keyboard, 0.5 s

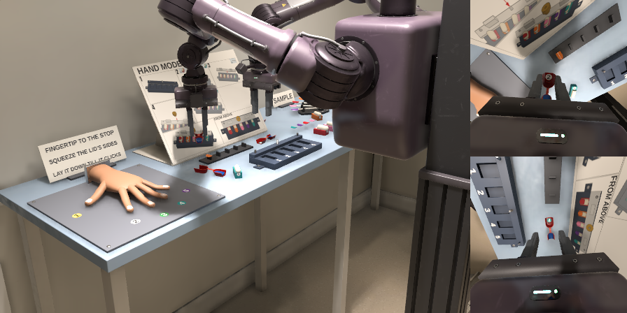R 72 388 1458, 1 100 1, -77 0 63, 40. L -111 389 1268, 1 100 1, 99 -1 10, 24. Base. Camera 493, -1 34 94, 100 3 0

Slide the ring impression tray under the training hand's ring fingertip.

R> d2 f1 w3 L> d2 w3 x4 B 0 3 0.7
